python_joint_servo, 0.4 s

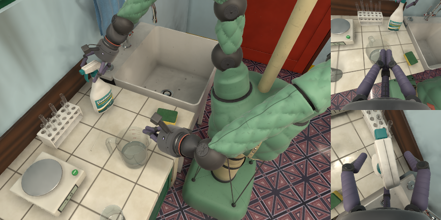R joints 72 -10 16 115 65 14 36, 247 -667 215, 45 -43 -78, 2 -87 49, 90. L joints -33 43 15 84 63 49 100, 427 -326 251, -26 -84 -47, -83 -5 55, 2. Torso joints 250. Camera 776 -122 865, -57 -24 -78, -40 92 1
right.servo_j([1.257, -0.178, 0.278, 2.013, 1.142, 0.245, 0.626])
right.gripper.move(0.090)
left.servo_j([-0.582, 0.759, 0.257, 1.469, 1.092, 0.854, 1.740])
left.gripper.move(0.002)
torso.move(0.250)

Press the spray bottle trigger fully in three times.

right.servo_j([1.263, -0.194, 0.285, 2.024, 1.148, 0.249, 0.616])
right.gripper.move(0.052)
left.gripper.move(0.000)
